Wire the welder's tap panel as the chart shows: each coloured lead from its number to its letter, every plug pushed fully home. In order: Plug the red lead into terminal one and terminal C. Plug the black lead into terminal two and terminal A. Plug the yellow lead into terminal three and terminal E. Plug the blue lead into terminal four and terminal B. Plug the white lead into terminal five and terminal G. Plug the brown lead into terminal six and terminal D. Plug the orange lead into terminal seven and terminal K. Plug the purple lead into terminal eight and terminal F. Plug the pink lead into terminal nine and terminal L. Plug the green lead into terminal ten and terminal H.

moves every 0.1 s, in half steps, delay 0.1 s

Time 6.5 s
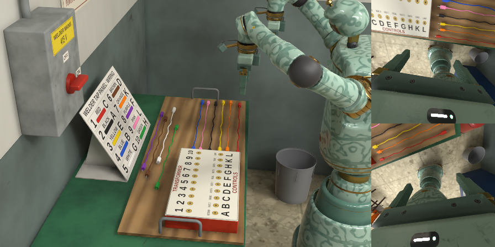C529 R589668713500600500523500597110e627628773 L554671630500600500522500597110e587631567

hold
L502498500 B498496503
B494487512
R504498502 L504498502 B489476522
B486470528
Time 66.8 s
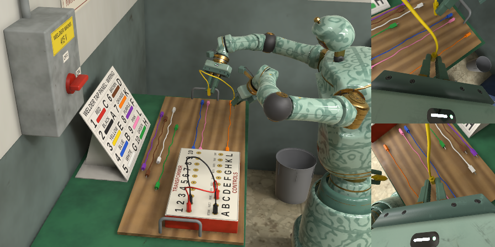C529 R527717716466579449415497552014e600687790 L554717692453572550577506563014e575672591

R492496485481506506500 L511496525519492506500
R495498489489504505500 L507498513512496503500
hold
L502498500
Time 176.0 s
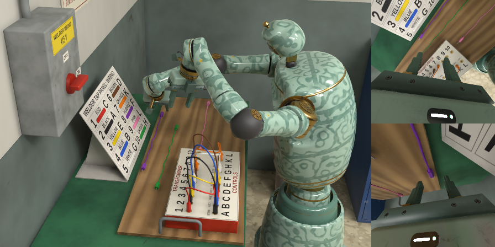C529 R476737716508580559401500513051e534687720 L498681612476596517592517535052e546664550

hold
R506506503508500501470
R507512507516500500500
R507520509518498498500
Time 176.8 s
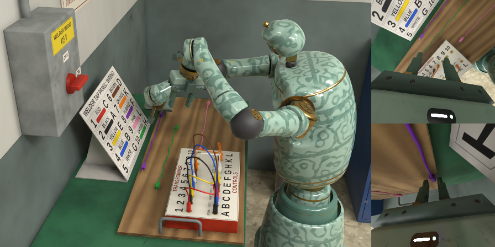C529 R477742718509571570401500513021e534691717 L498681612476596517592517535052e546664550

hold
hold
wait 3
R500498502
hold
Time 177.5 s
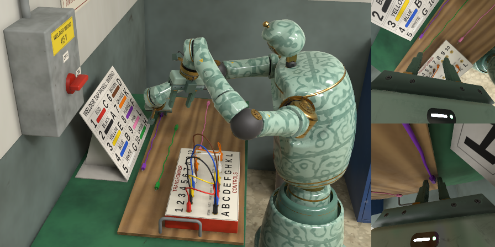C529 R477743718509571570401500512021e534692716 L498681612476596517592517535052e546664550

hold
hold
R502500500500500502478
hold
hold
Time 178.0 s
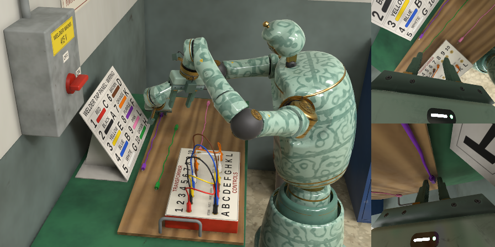C529 R477743718509571570401500512014e534692716 L498681612476596517592517535052e546664550

R500498500
R500488500
R502472500
R502470500
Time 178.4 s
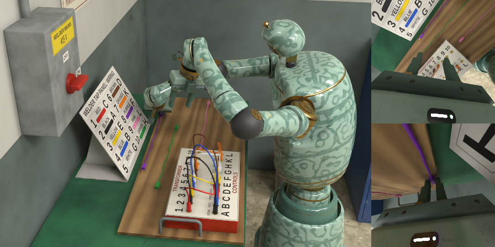C529 R477742718508571570401499513014e534692716 L498681612476596517592517535052e546664550

R502484500
hold
hold
hold
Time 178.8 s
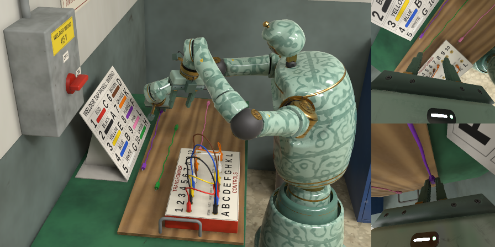C529 R477738718508571570401499513014e534689717 L498681612476596517592517535052e546664550

B500497500
B500488500
L502498502498500500500 B501475499
B501463499
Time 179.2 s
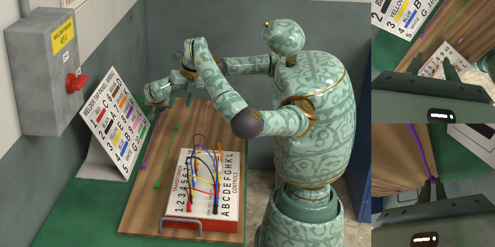C529 R478738723509570571401499513014e534689722 L498681616476596517592517535052e546664555

B501452499
B501444499
B501439499
B501437499
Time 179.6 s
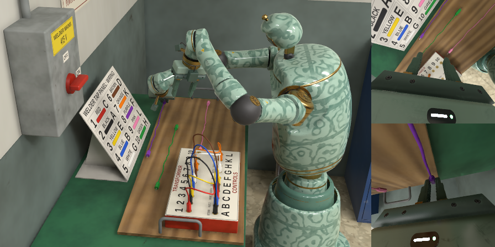C529 R480738744509571570401499513014e536689739 L500681637476596516592517535052e548664572

B501438499
B501442499
B501449499
B501459499
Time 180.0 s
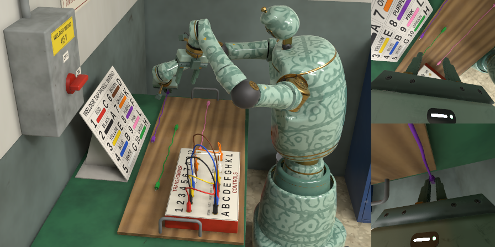C529 R483738770509571570401499513014e539689765 L503680663476596516592517534052e550664598

B500470499
L500500496 B500483499
hold
hold
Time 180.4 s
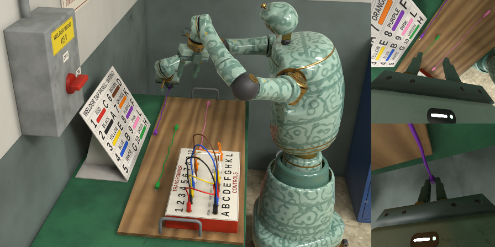C529 R485738781509571570401499513014e541689779 L504680674476596516592517534052e551664612

hold
hold
hold
hold
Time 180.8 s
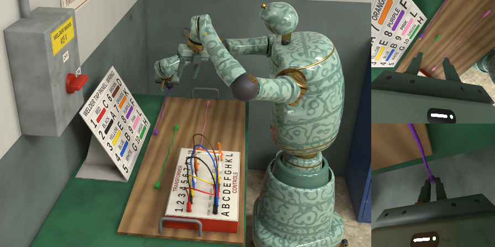C529 R484738781509571570401499513014e541689779 L504681674476596516592517534052e551664612

hold
hold
hold
R502488504 L495510506498502500500
R503476512 L489524511494506499500
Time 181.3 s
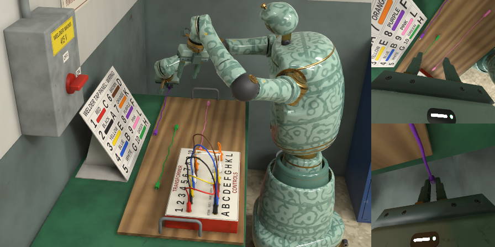C529 R484738781509571570401499513014e541689779 L504681674476596516592517534052e551664612

R505458525 L477548522488512501500
R506446535 L466566530482516500500
R506450549e505450545 L460578534480516500500
R510462555 L458584535478518499500
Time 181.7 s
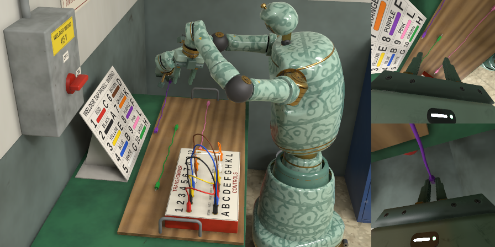C529 R485730785509571570401499513014e541683785 L499690678478597510595519525052e546667616

R509474545 L460584536478518499500
R505486531 L460580536476518497500
R502494516 L462574532474516495500
L466568530471514493500
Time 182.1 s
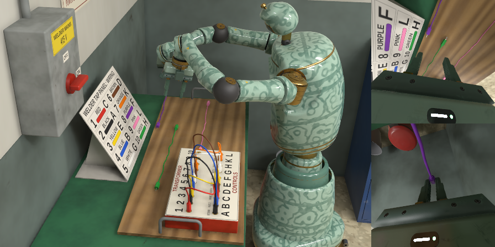C529 R486725795509571570401499513014e542676794 L488710686481598495598520507052e534675631

R502498502 L471560527467510492500
L471556525465510490500
L471556525465510488500
L473554525465508490500
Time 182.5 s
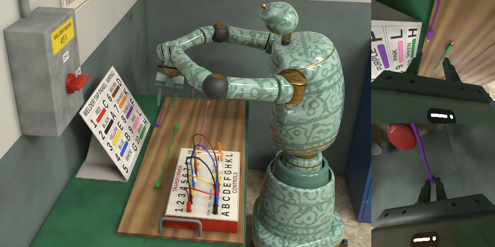C529 R486724796509571570401499513014e542676795 L482722691486596475599513496052e528677644

L473552523467508490500
L475546521469508490500
L482534516477506493500
L491518511486504498500
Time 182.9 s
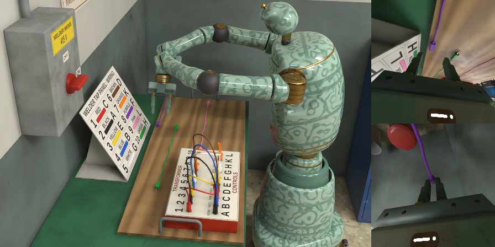C529 R486725796509571570401499513014e542676795 L476734697493588453599502489052e525683665

L496508504494502501500
hold
hold
L500498500500500500500
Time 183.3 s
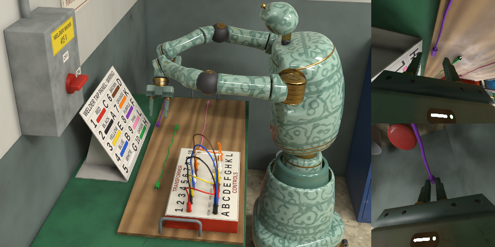C529 R486724796509571570401499513014e542676794 L475737698493585448599500487052e525686671

hold
hold
L503504494492500501470
R502498500 L502512486484498502500
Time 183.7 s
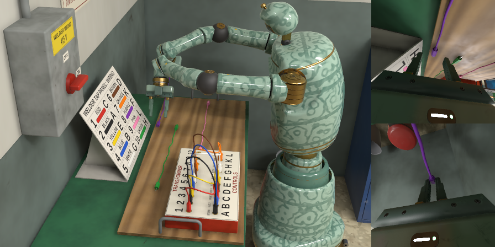C529 R486725796509571570401499513014e542676794 L474737698493585447599500487049e525686671

L500520484482498502500
L500524486484498502500
L501520490490498503500
L502512496496500502500
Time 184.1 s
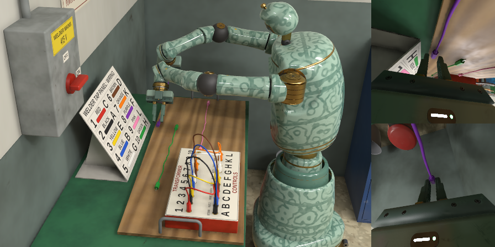C529 R486725796509571570401499513014e543676795 L474741695493577437599500488022e525689675

L502506498
hold
hold
hold
L502498500500500500478
